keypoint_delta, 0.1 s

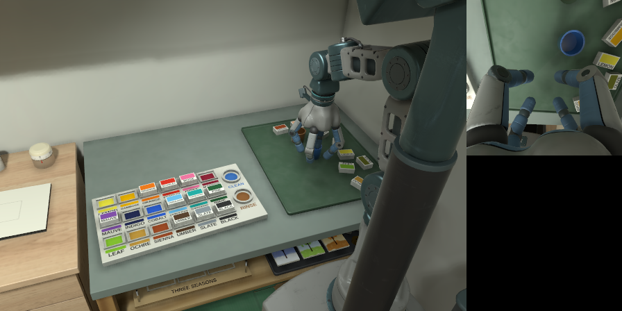R 229 680 893, 0 100 0, 91 0 -41, 54, tips 0 -37 158, 36 0 158, 0 36 158, -36 0 158. Base. Camera 774, 0 62 79, 100 0 0

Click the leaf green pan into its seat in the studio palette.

R558512509512500512488500490t500500500i500500500m500499499r500500500 B500500500
